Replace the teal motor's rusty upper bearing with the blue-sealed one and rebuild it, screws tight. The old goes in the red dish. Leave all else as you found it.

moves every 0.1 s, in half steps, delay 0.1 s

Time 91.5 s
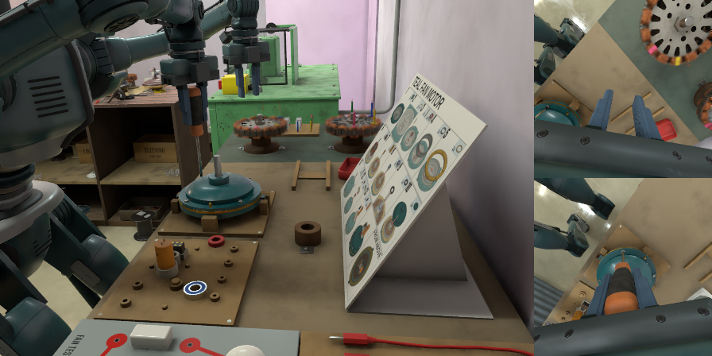C522 R461553468499600499549501587029e451494395 L488551526500600500589500545030e437517576

R500502500503384500500
R501502501501384499500
R501502501501386501500
R503500500501386501500
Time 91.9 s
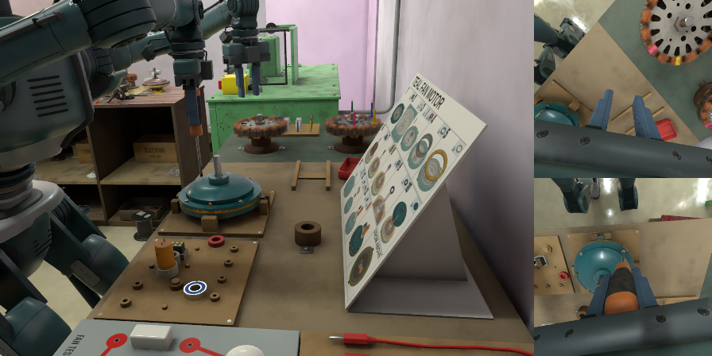C522 R461553468499600498467501594029e453499395 L488551526500600500589500545030e437516576

R500498500503394500500
R500494500
R500490500501500499500
R500492500500556500500
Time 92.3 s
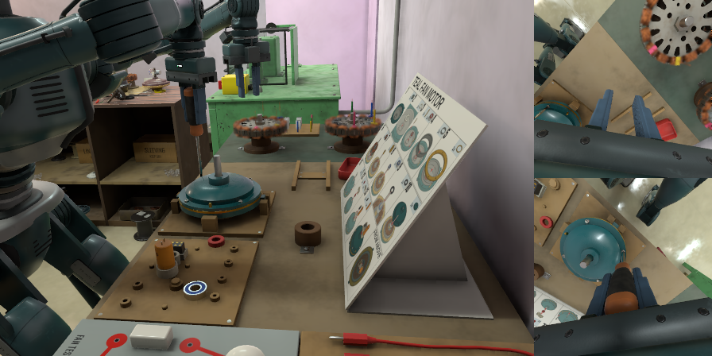C522 R461553468499600499429500570029e453501395 L488551526500600500589500545030e437516576

R500498500500594500500e493476502
R501500501500610500500
R500500500500612500500
R500500500499614501500
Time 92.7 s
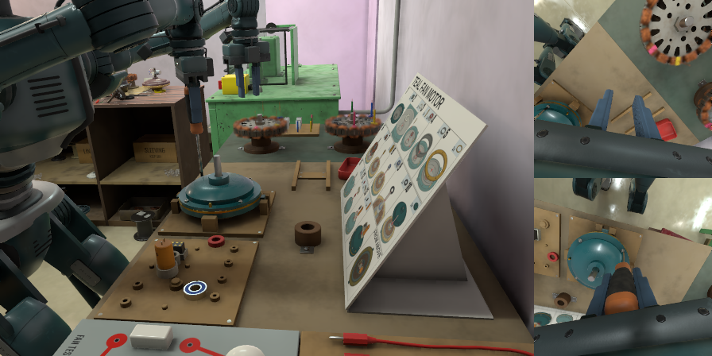C522 R461552468499600499499501600029e452497395 L488551526500600500589500545030e437516576

R500500500500612500500e490472502
R500498500500614500500
R500498500500614500500
R500500500500614500500
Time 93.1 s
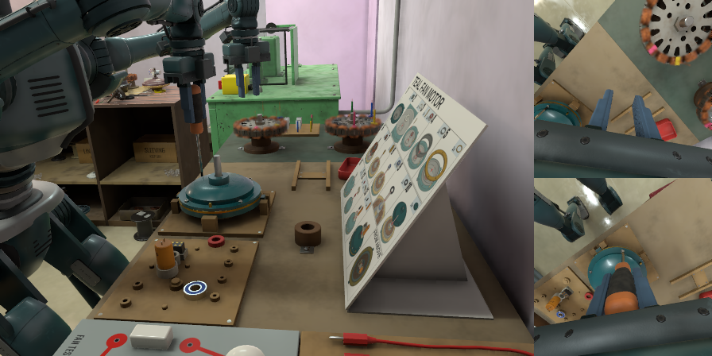C522 R461552468499600500573501568029e450491395 L488551526500600500589500545030e437516576

R500500500500612500500e485466507
R500500500500612500500
R500500500500614500500
R500500500500614500500
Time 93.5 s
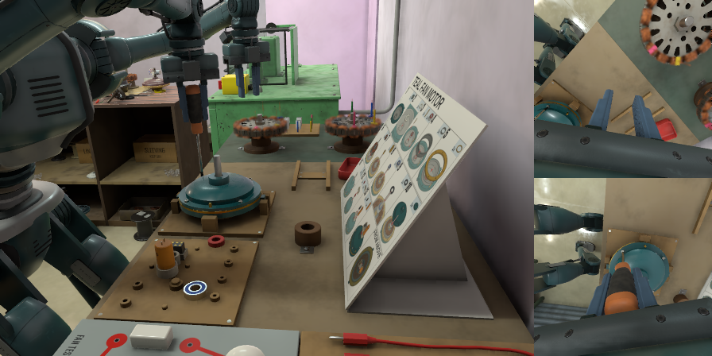C522 R461552468500600500600500501029e447485396 L488551526500600500589500545030e437516576

R500500500499612501500e479466513
R499500501499612501500
R499500501499612499500
R500500500499614499500
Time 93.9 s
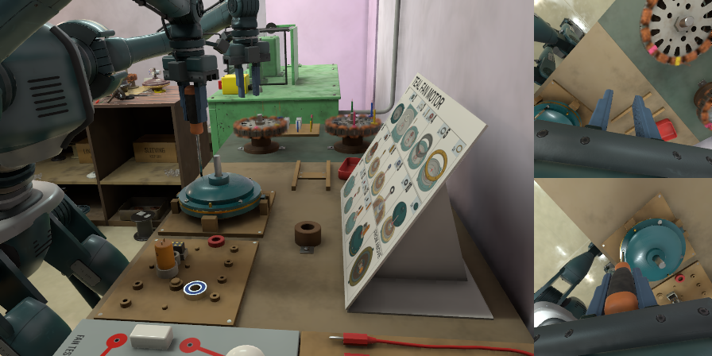C522 R461552469500600499560499420029e442478400 L488551526500600500589500545030e437517576

R500500500500614500500
R500498500500612500500e470464523
R501500499499612499500
R500500500499614499500
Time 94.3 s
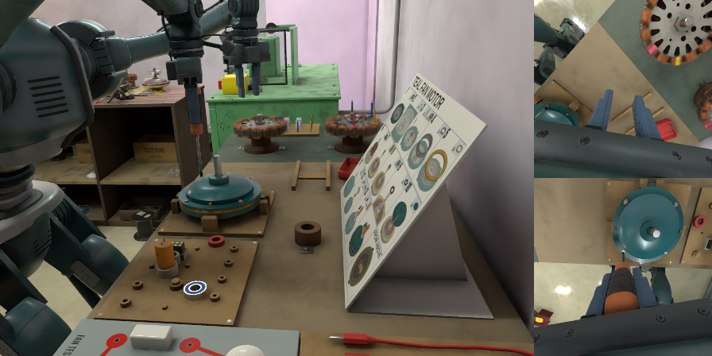C522 R461552468500600499491499400029e436470404 L488551526500600500589500545030e437517576

R499500499500608500500
R500504500500576500500
R500510500500540500500
R500508500499516501500
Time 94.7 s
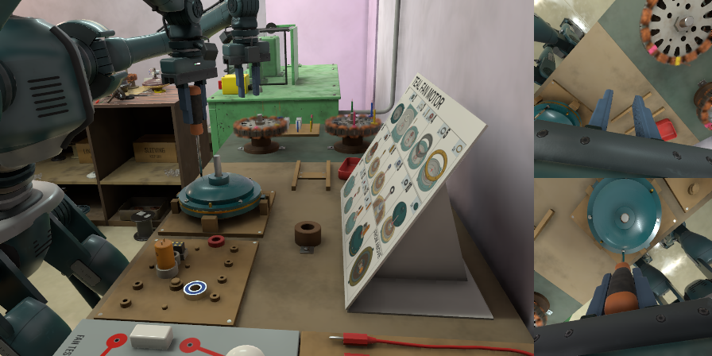C522 R461553468500600499432499427029e432466408 L488551526500600500589500545030e437517576

hold
R500506500500500500500
hold
hold
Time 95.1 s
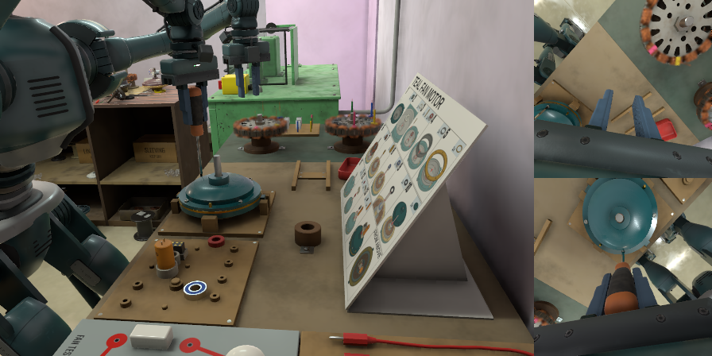C522 R461553468500600499428499430029e432466409 L488551526500600500589500545030e437517576

R500506500500452500500
R500504500500404500500
R500504500501386501500
R500504500501384501500
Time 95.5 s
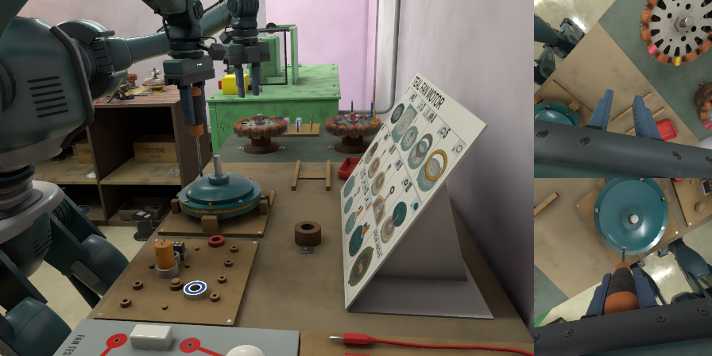C522 R461553469500600498474498403029e436471405 L488551526500600500589500545030e437517576

R500504500501384501500
R501504499501384501500e528532477
R501504499501384501500
R500504500503384500500
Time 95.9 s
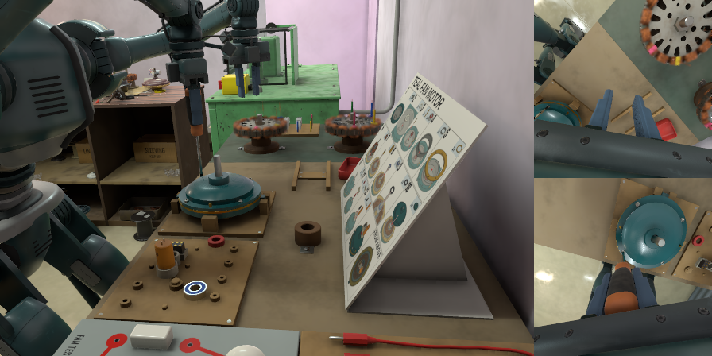C522 R461553469500600499554499416029e442477400 L488551526500600500589500545030e437516576

R500502500503384500500
R500502500501382501500
R503502500501384501500
R503502500501386501500e517532488
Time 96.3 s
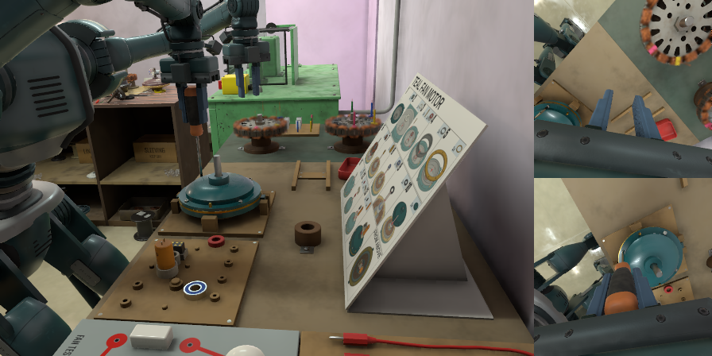C522 R461553468499600499600500495029e447485397 L488551526500600500589500545030e437516576

R501502499503384500500
R500502500501384499500
R501502501501384499500
R503502500501384501500
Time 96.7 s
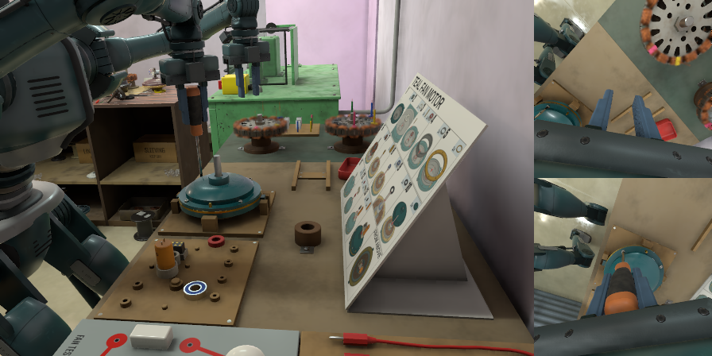C522 R461553468499600499571501571029e450491396 L488551526500600500589500545030e437517576

R503502500501384501500
R501502499503384500500e508524494
R500502500503384500500
R500502500503384500500
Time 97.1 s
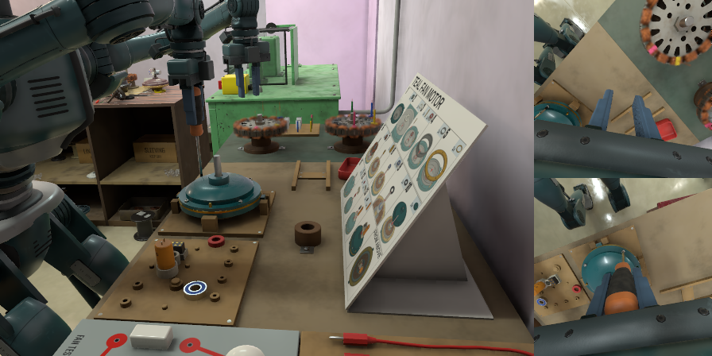C522 R461553468499600499505501600029e452497395 L488551526500600500589500545030e437517576

R501500501501384499500
R501498501503394500500
R501494501501442501500
R501490501500498500500
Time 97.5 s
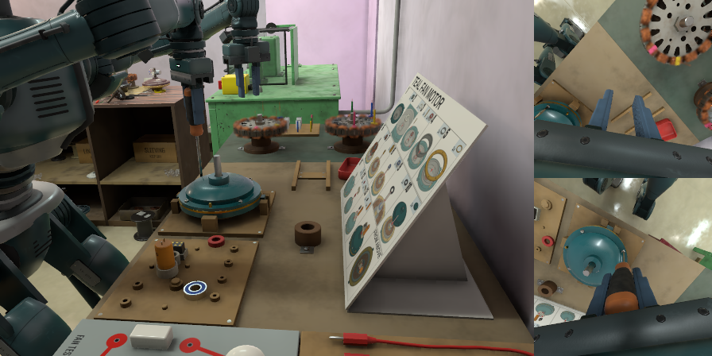C522 R461553468499600498441500581029e453501395 L488551526500600500589500545030e437517576

R500492500501556499500
R500498500500594500500e493474496
R501500499500610500500
R500498500500612500500
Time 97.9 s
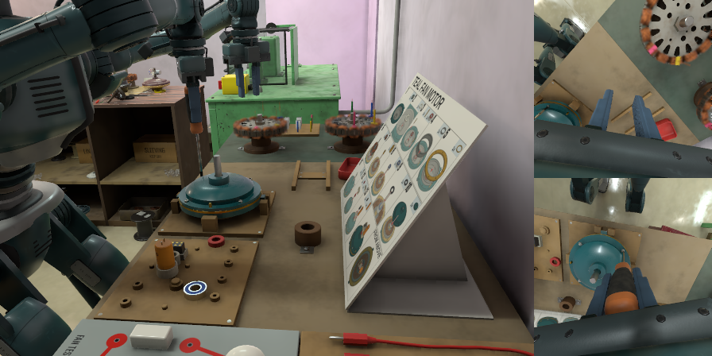C522 R461552469499600499506501600029e452496395 L488551526500600500589500545030e437516576

R500500500500612500500
R500500500499614501500
R499500501500614500500e487470505
R500500500499612499500
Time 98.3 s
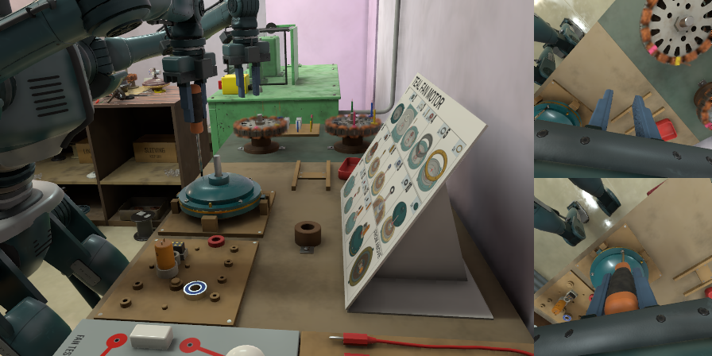C522 R461552469499600500578501563029e450491395 L488551526500600500589500545030e437516576

R500498500500612500500
R500498500500614500500
R500500500500614500500e482464508
R500500500500612500500
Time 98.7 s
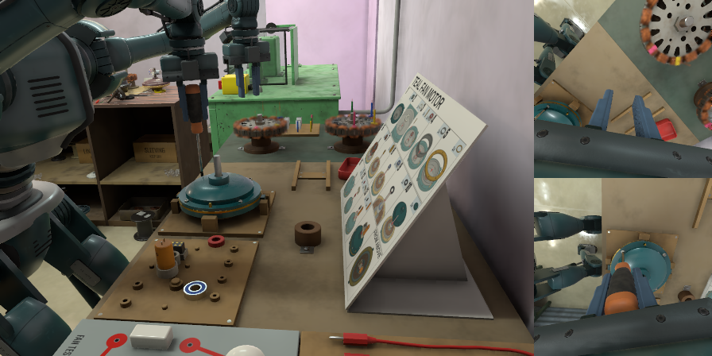C522 R461552468500600500600500494029e447485397 L488551526500600500589500545030e437516576

R500500500500612500500
R500500500499612501500
R499500501499612501500e475464518
R500500500499614499500
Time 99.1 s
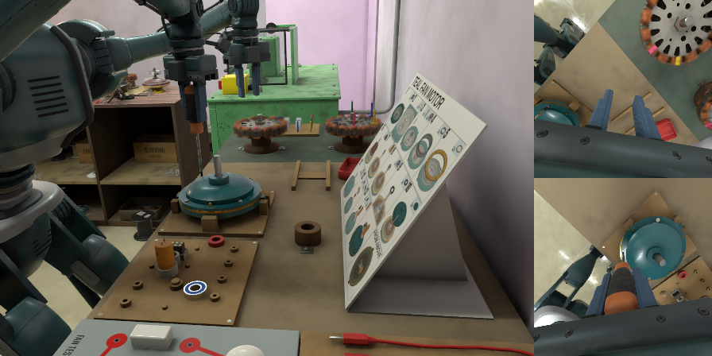C522 R461552469500600500563500423029e442478399 L488551526500600500589500545030e437516576

R499500499499614499500
R499500499500614500500
R500500500500614500500
R500500500497614500500
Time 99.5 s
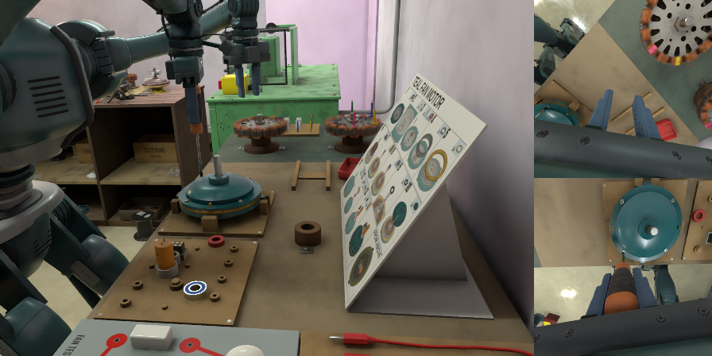C522 R461552468500600499474499404029e437471404 L488551526500600500589500545030e437517576

R500500500497612500500
R500500500500606500500e465470531
R500506500500576500500
R500510500500542500500
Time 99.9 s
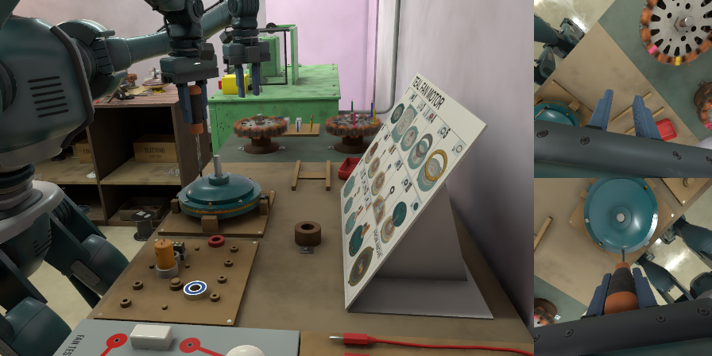C522 R461553468500600498420499440029e430465410 L488551526500600500589500545030e437516576

R500508500500516500500
R500506500500504500500
hold
hold
R500506500500452500500
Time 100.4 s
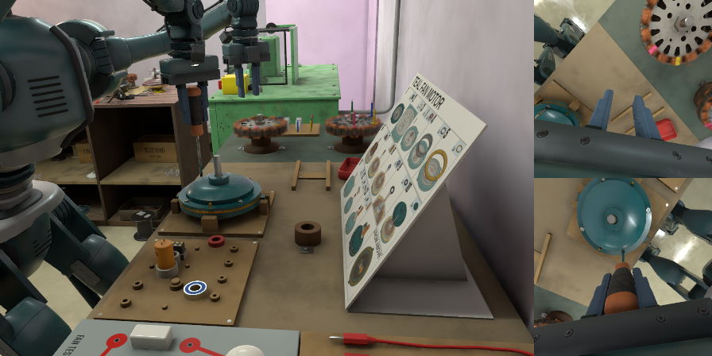C522 R461553468500600498418499443029e430465411 L488551526500600500589500545030e437516576

R500504500501406501500
R500504500501386501500
R500504500501384501500
R500504500501384501500
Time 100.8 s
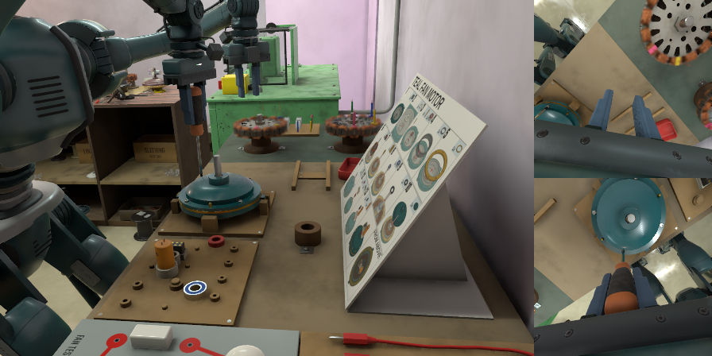C522 R461553469500600498467498406029e436470405 L488551526500600500589500545030e437516576

R500504500501384501500
R501504499501384501500
R501502499501384501500
R501502499501384501500e524534481
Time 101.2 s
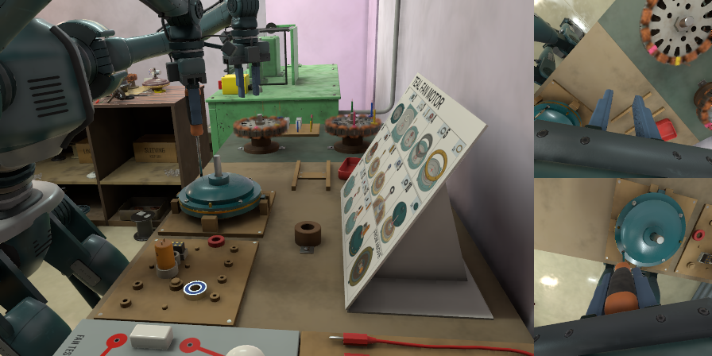C522 R461553469500600499557499418029e442478400 L488551526500600500589500545030e437516576

R501502499501384501500
R500502500503382500500
R501502499503384500500
R503502500501384501500
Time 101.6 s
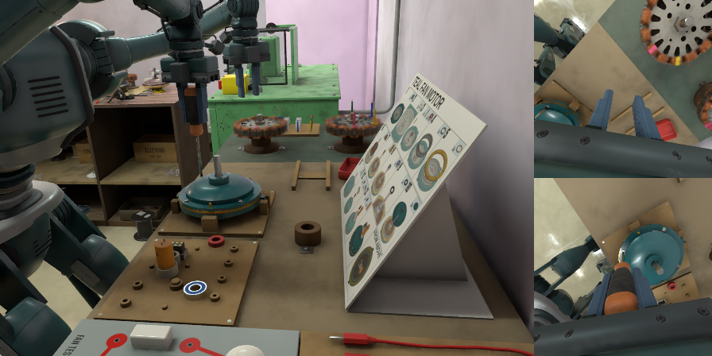C522 R461553468500600499599500488029e447485397 L488551526500600500589500545030e437517576

R501502501501384501500e515530493
R501502501501384499500
R500502500503384500500
R503502500503384500500
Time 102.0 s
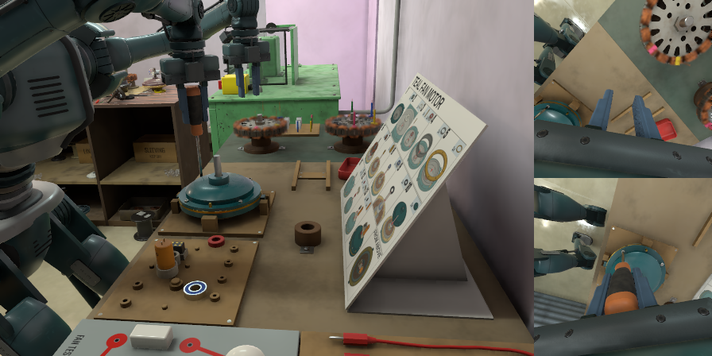C522 R461553468500600499582501557029e450491396 L488551526500600500589500545030e437516576

R503502500501386501500
R501502501503386500500
R501502501503384500500
R501500501503384500500e507522496
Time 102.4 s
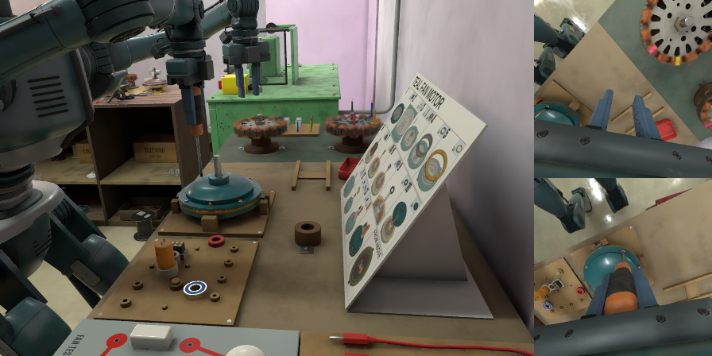C522 R461553468499600499502501600029e452497395 L488551526500600500589500545030e437516576

R503498500503394500500
R501494501
R501490501501498499500
R500492500500554500500
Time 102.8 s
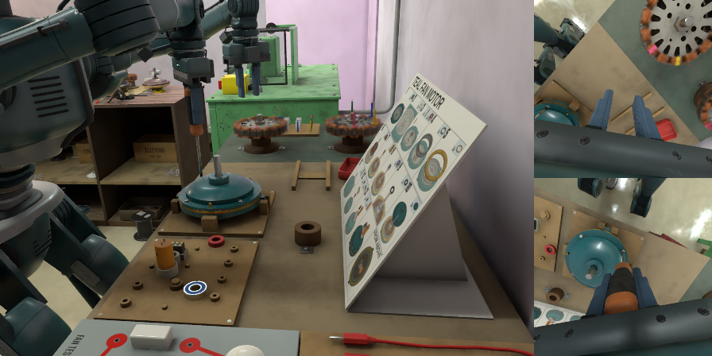C522 R461552469499600499457501591029e453499395 L488551526500600500589500545030e437516576

R499496499500594500500
R500498500500612500500e490472499
R500500500500612500500
R500500500500612500500
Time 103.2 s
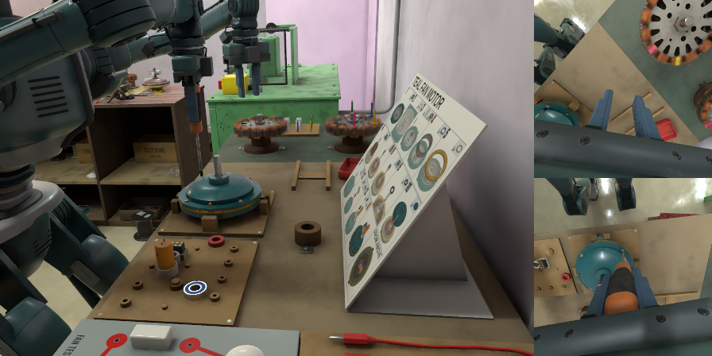C522 R461552469499600500533501594029e451494395 L488551526500600500589500545030e437517576

R500500500500612500500
R500500500499614501500e487470505
R500500500500614500500
R500500500500614500500
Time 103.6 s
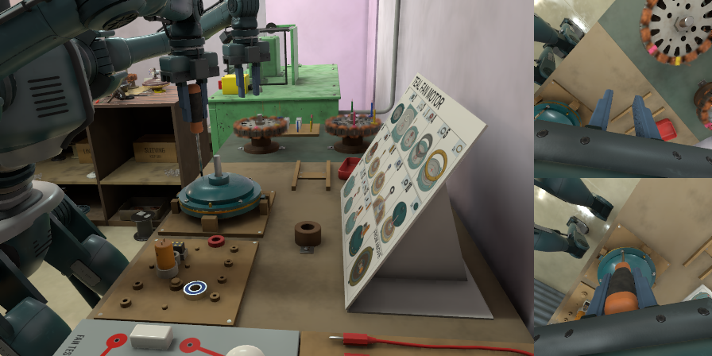C522 R461552469500600500592501539029e448488396 L488551526500600500589500545030e437516576

R500500500500612500500
R500500500500614500500e481464512
R500500500499614499500
R500498500497614500500
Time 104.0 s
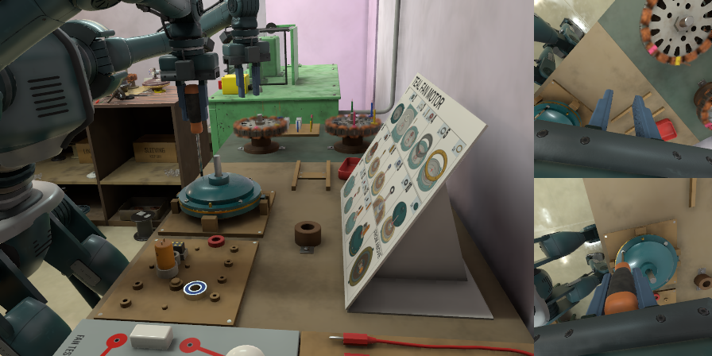C522 R461552468500600500594500467029e445481398 L488551526500600500589500545030e437517576

R499500501500612500500
R500500500500612500500
R500500500500614500500e472464521
R500500500500614500500
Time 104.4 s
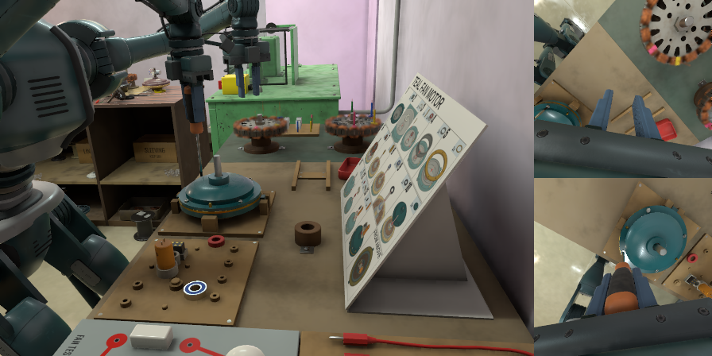C522 R461552468500600499529499404029e440475401 L488551526500600500589500545030e437517576

R500500500499612499500
R500500500499612499500
R500500500500612500500
R499500499500612500500
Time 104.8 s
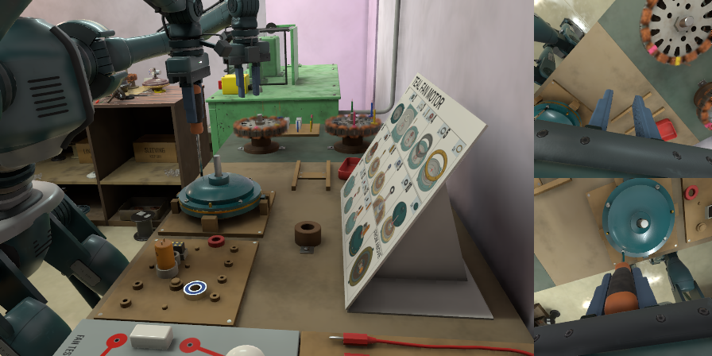C522 R461552468501600499458499409029e434468406 L488551526500600500589500545030e437517576

R499500499499608501500e464472535
R500506500500578500500
R501510501500540500500e496498510
R500508500500516500500e506506500
